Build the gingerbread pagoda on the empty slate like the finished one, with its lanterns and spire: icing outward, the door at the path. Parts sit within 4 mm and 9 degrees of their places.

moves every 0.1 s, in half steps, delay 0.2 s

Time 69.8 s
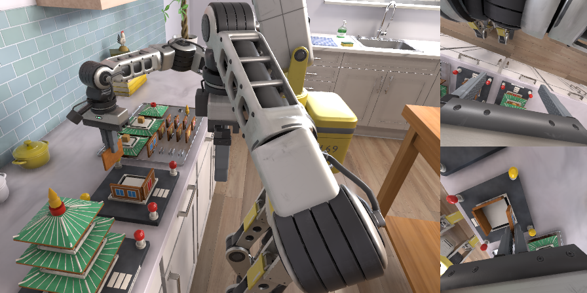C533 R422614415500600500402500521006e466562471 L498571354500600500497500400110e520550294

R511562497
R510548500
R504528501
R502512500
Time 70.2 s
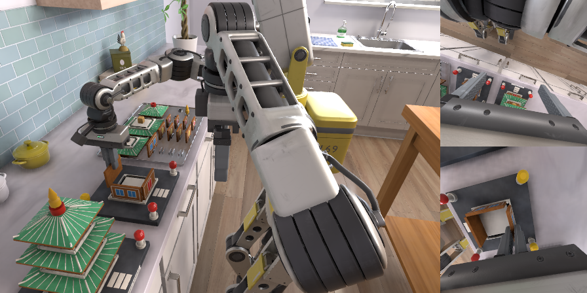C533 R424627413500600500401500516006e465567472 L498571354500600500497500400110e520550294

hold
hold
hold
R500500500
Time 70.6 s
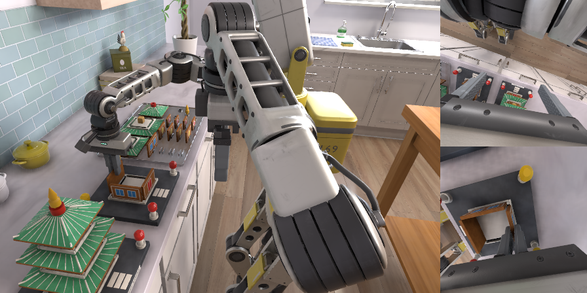C533 R424629413500600500401500517006e465568472 L498571354500600500497500400110e520550294

R502504499
R504506499
R504508501
R502508500
R500510500
R500510500
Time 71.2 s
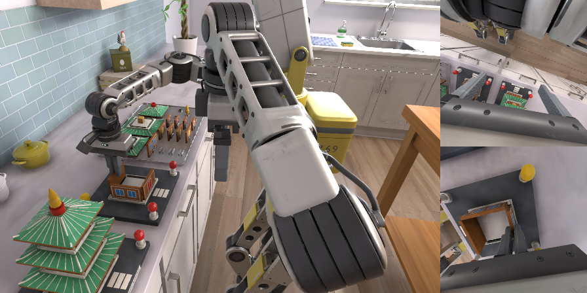C533 R425631413500600500401500517006e465569472 L498571354500600500497500400110e520550294

R500510500
R500508500
hold
hold
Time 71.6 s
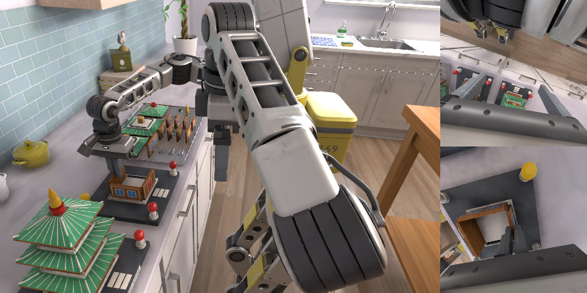C533 R425633413500600500401500517006e465570472 L498571354500600500497500400110e520550294

hold
R500500500500498500511
hold
R500500500500500500500
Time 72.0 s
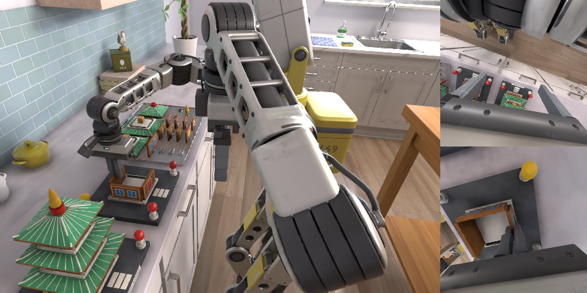C533 R425633413500600500401500516017e465570472 L498571354500600500497500400110e520550294

hold
R500494500
R500482500
R503464511e503472511
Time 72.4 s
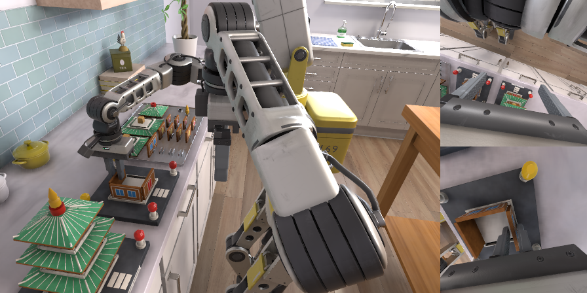C533 R425633413500600500401500516017e465570472 L498571354500600500497500400110e520550294

R509448531
R516452560
R526474593
R531492615
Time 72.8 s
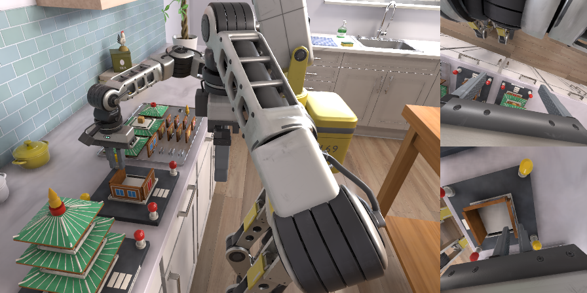C533 R426624420499600500401499516017e466563480 L498571354500600500497500400110e520550294

R534500622
R534502622
R534504622
R531508615
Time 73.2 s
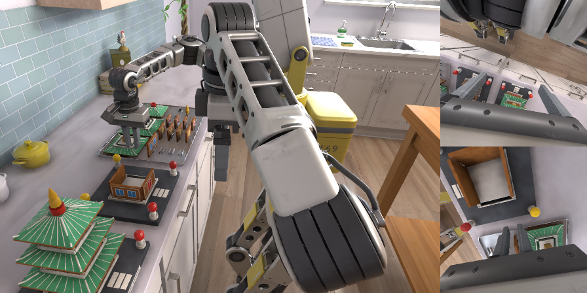C533 R433623445499600500401499516017e474562505 L498571354500600500497500400110e520550294

R528512602
R521520571e541506551
R510526533
R502522509
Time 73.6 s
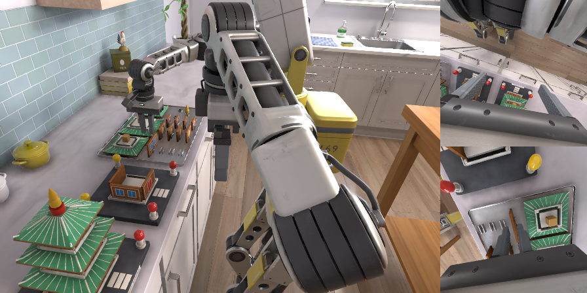C533 R439625466499600499401500516017e485564522 L498571354500600500497500400110e520550294

hold
hold
R500500500
hold
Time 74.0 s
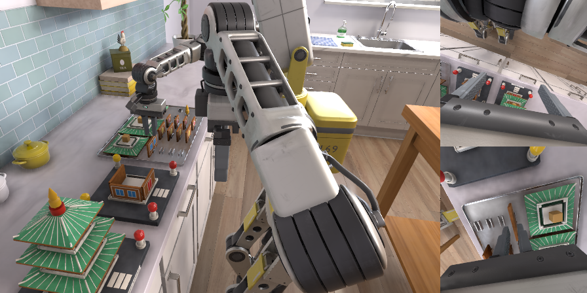C533 R440628468500600500401500516017e485565523 L498571354500600500497500400110e520550294

R498504500
R500510500
R500522500
R500534500
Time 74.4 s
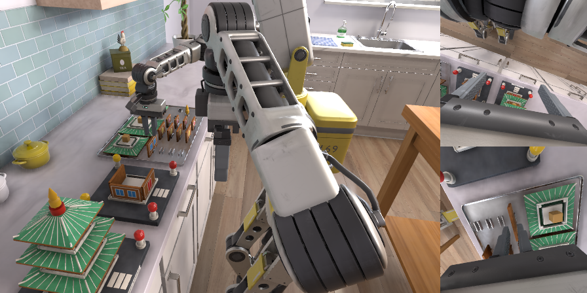C533 R439629467500600500401500516017e485565523 L498571354500600500497500400110e520550294

R500534500
R500526500
R500516500
hold
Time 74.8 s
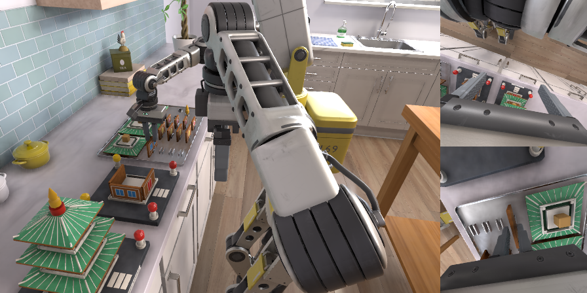C533 R440636467500600500401500516017e484568523 L498571354500600500497500400110e520550294

hold
hold
R500500500500500500490
hold
hold
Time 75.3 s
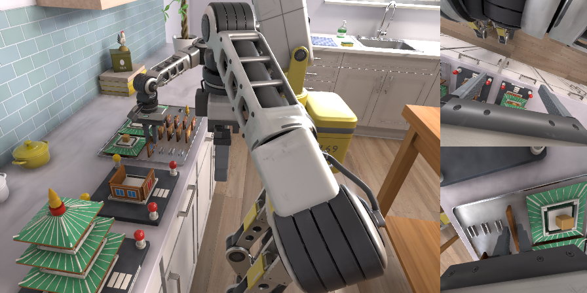C533 R439637468500600500401500516006e484569523 L498571354500600500497500400110e520550294

hold
R500492500
R500480500
R500456500
R500428500
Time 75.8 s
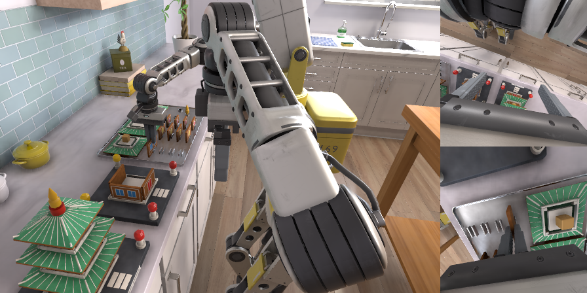C533 R439635468500600500401500516006e485568523 L498571354500600500497500400110e520550294

R501420488500488500500
R500430465500466500500
R499450446500446498500e476474463
R498472440500434498500e471482458
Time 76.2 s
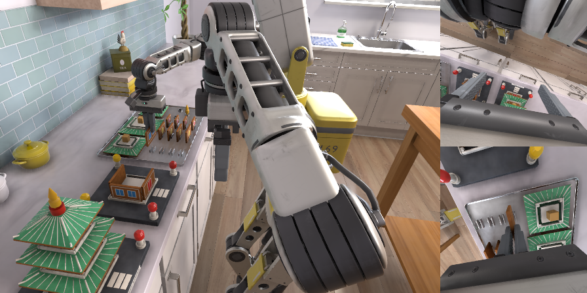C533 R440621466499600500400499509006e484562521 L498571354500600500497500400110e520550294

R498484440500430500500e471492458
R499490438500428500500e471498458
R497492437500428500500e472498456
R497492437500428500500e474498454
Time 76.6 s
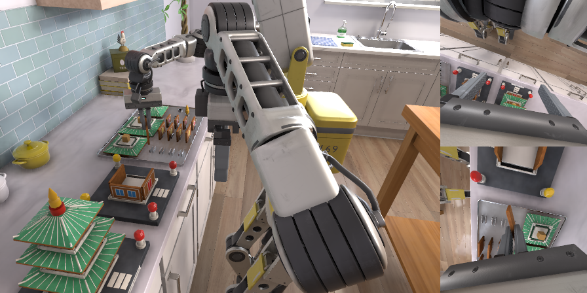C533 R439615453500600500408500461006e478559512 L498571354500600500497500400110e520550294

R499492438500428500500
R501492438500428500500
R498494440498430500500
R498496440498432500500
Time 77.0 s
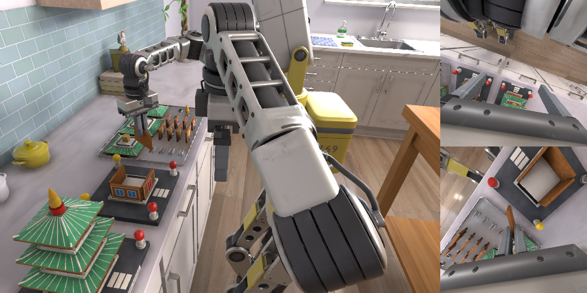C533 R439613439500600500441501419006e473559501 L498571354500600500497500400110e520550294

R498512448500446500500
R499536463500470500500
R498556477500488500500
R498564485
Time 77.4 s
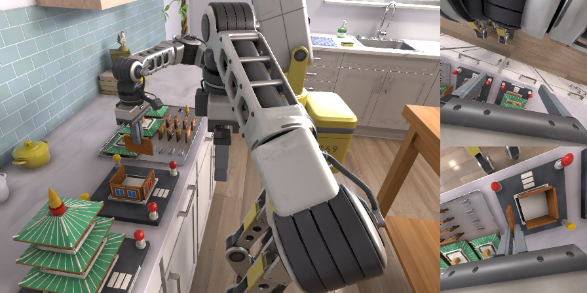C533 R439615427501600500481500402006e469562492 L498571354500600500497500400110e520550294

R499558487
R500544492
R499526496
hold
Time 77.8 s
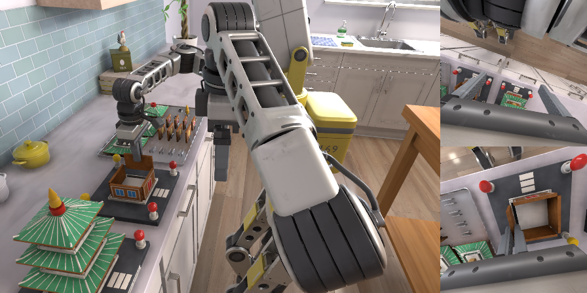C533 R439627424501600500484500401006e467568490 L498571354500600500497500400110e520550294

hold
R500500500
hold
R498502500
R499506496
R499508496
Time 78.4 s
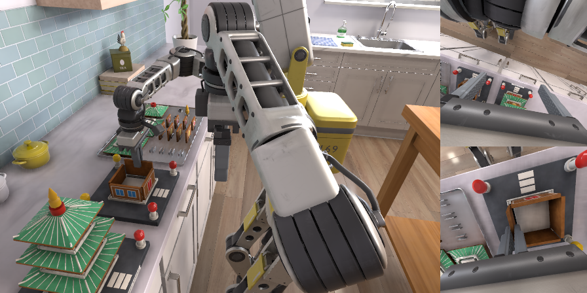C533 R438629424500600500484500401006e467569489 L498571354500600500497500400110e520550294

R499508498
R500508498
R500510498
R500510500e500500500
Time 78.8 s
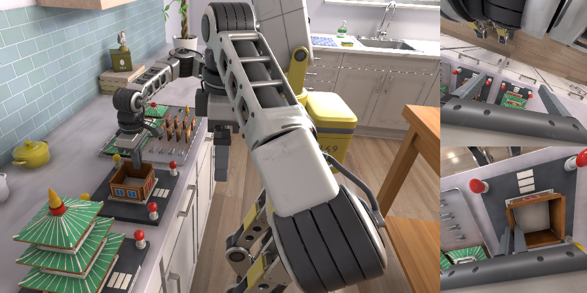C533 R438631423500600500484500401006e467570489 L498571354500600500497500400110e520550294

R500510502e500498500
R500506500
hold
R500502500
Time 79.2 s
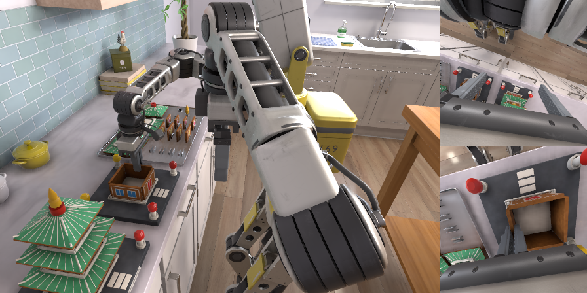C533 R438633423501600500484500401006e467570488 L498571354500600500497500400110e520550294

hold
hold
R500502500500500500528
hold
hold
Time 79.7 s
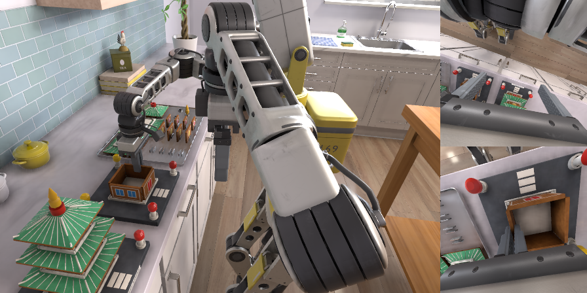C533 R438633423500600500484500401021e467570488 L498571354500600500497500400110e520550294

hold
R500492500
R500478500
R497460514
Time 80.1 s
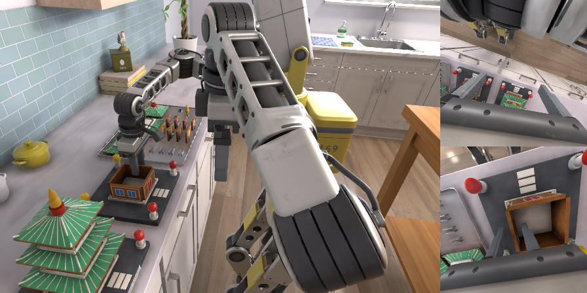C533 R438633423500600500484500401034e467570488 L498571354500600500497500400110e520550294

R493446537
R487452569
R481476602
R475496624
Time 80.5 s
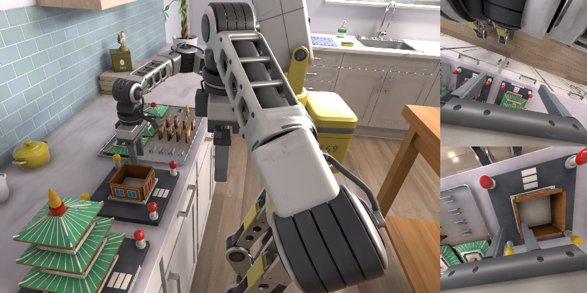C533 R437623431500600500484500401034e469566495 L498571354500600500497500400110e520550294

R474504630
R474504628
R474504628e545500567
R474504628
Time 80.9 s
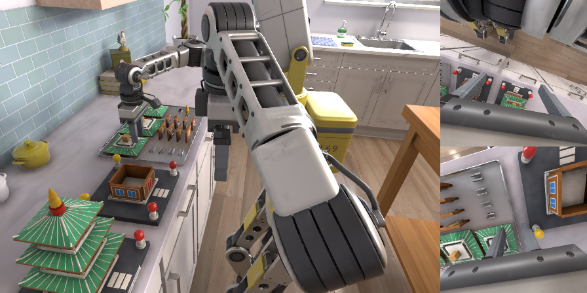C533 R431623458500600500484500401034e477568513 L498571354500600500497500400110e520550294

R474502628
R476504628
R476506628
R476508622
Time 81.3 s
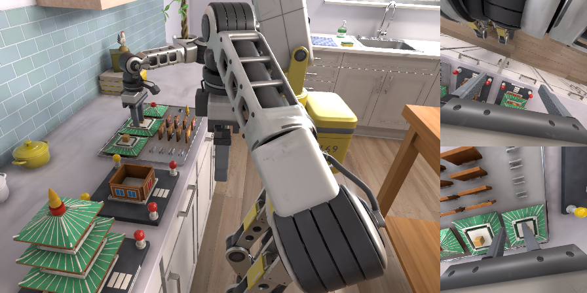C533 R426624486500600500484500401034e486569525 L498571354500600500497500400110e520550294

R477512608
R485518579
R492526539
R497524512
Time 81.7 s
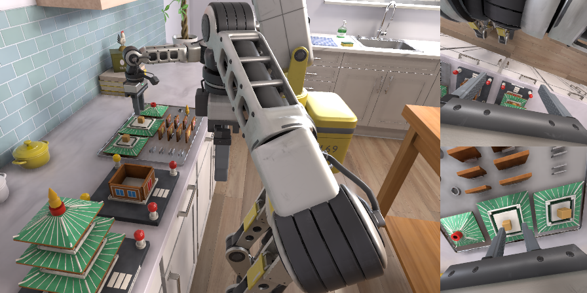C533 R421627509500600500484500401034e490572529 L498571354500600500497500400110e520550294

hold
hold
hold
hold
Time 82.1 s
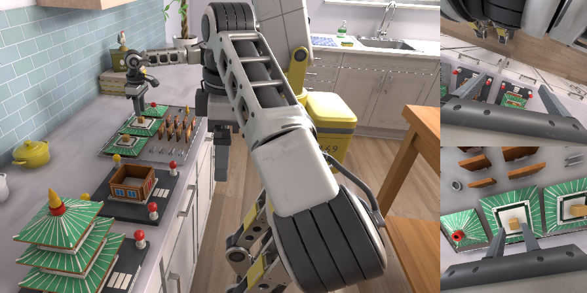C533 R421630510500600500484500401034e490573529 L498571354500600500497500400110e520550294

R499508498
R499516498
R500530500
R500538500
R500534500
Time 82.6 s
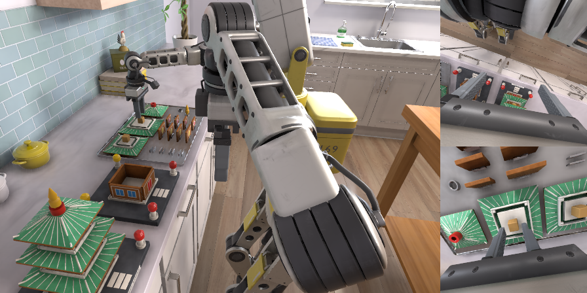C533 R421633510500600500484500401034e490574529 L498571354500600500497500400110e520550294

R500522500
R500510500
hold
hold
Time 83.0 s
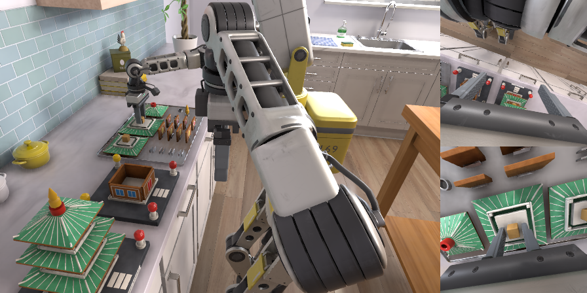C533 R421638510500600500484500401034e490576529 L498571354500600500497500400110e520550294

R500500500500500500486
hold
hold
R500500500500500500497
R500498500
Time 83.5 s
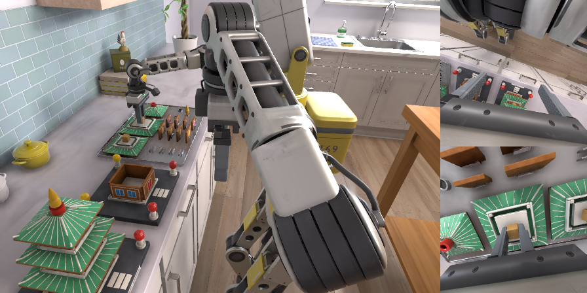C533 R421638510500600500484500401022e490576529 L498571354500600500497500400110e520550294

R500486500
R500470500
R498440500e500470498
R500418494
R506418460
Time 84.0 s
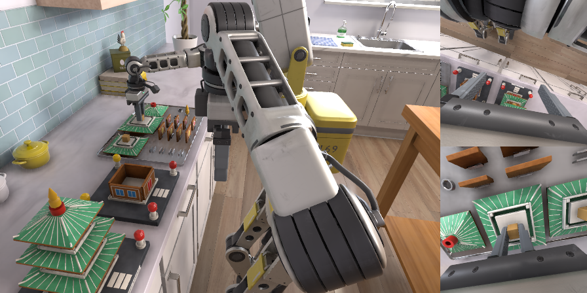C533 R421632510500600500484500401021e490573529 L498571354500600500497500400110e520550294

R513434423
R516458395
R517478381
R518490377
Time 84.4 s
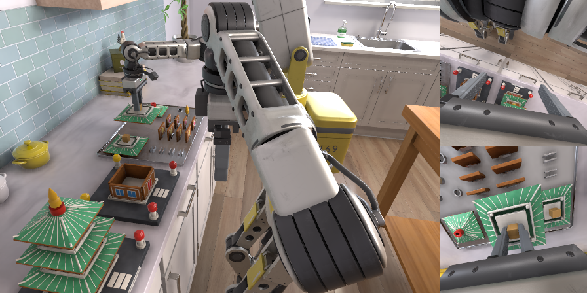C533 R423618496500600500484500401021e488567526 L498571354500600500497500400110e520550294

R520492379e467484459
R520490377e465482452
R520488377e462488445
R518490377e462486437
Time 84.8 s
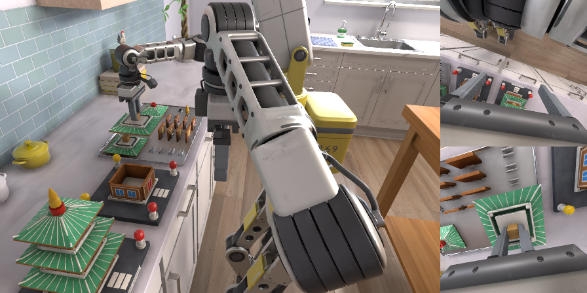C533 R427616469500600500484500401021e481564517 L498571354500600500497500400110e520550294

R518492377
R518492379
R520494379
R520494379
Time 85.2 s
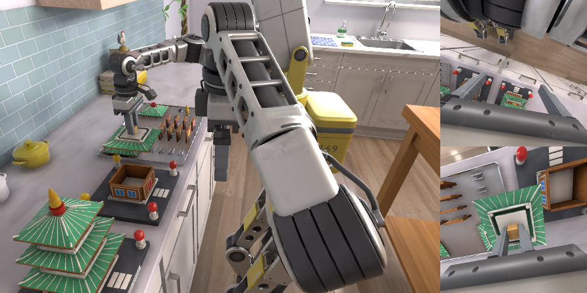C533 R431615442500600500484500401021e472562501 L498571354500600500497500400110e520550294

R519494381
R516504395
R513516415
R508524452
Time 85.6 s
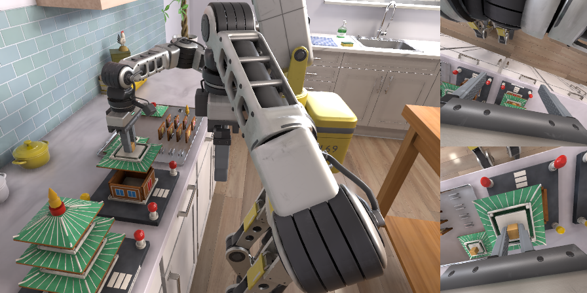C533 R435614417501600500484501401021e467561482 L498571354500600500497500400110e520550294

R503526486
R500516502
hold
hold
